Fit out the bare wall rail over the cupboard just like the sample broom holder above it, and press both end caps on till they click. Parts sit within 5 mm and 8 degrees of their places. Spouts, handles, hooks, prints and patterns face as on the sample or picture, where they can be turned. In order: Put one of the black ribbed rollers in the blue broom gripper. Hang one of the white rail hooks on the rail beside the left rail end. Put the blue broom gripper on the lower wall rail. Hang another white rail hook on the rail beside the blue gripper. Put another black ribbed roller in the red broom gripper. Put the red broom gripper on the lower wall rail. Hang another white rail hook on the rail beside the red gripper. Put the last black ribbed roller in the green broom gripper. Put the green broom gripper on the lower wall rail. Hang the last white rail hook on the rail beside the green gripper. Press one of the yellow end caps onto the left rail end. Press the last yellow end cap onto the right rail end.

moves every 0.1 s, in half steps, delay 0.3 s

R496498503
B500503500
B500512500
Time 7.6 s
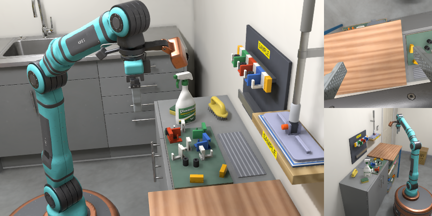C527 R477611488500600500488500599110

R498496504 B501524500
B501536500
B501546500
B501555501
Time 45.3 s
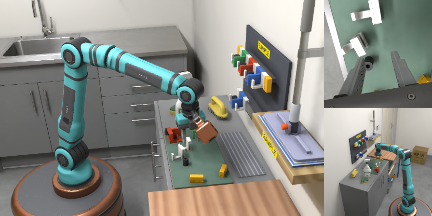C527 R518705571499600503595500533042

R492520494
hold
hold
hold
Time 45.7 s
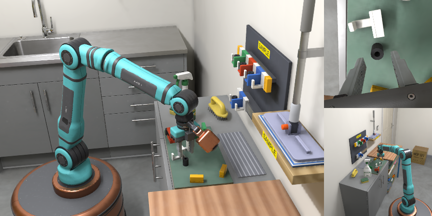C527 R514711565500600501589500545042

R500516500
R500536500
R500548500
R499544502
R499528502
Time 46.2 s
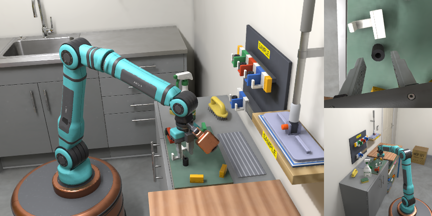C527 R514712565500600500589500545042

R497514501498500499460
R497504501498500499460
R496500503500500500460
hold
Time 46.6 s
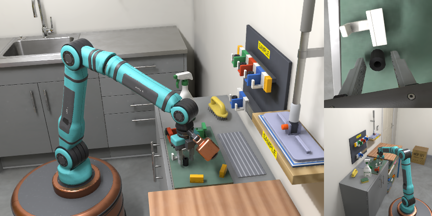C527 R514720565500600500590500545042

R499496502
R499478502
R498456504498496499500
R495424513498480499500
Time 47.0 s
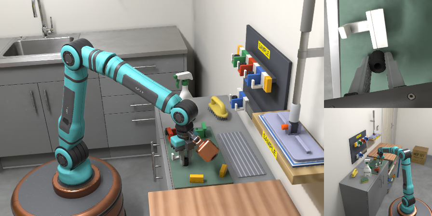C527 R514721565500600500590500545023

R494404529500460500500
R491404552500440500500
R489424575500426500500
R485452596500416500500
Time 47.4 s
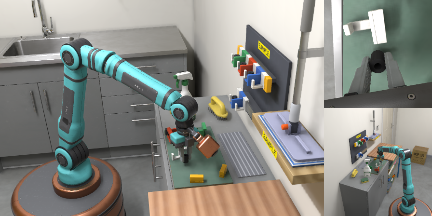C527 R514716565500600500588500547023

R485474609500412500500
R484492615502412501500
R483504617502412501500
R483510617502412501500
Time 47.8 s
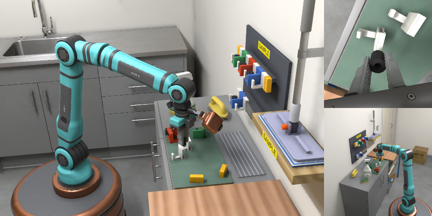C527 R513702576500600499561501579023

R484514615502414501500
R485518600502432501500
R487522579503454499500
R492524547501478498500
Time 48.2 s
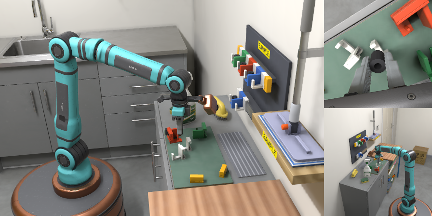C527 R510702596500600499512501599023

R494524524501490498500
R498516508
hold
hold
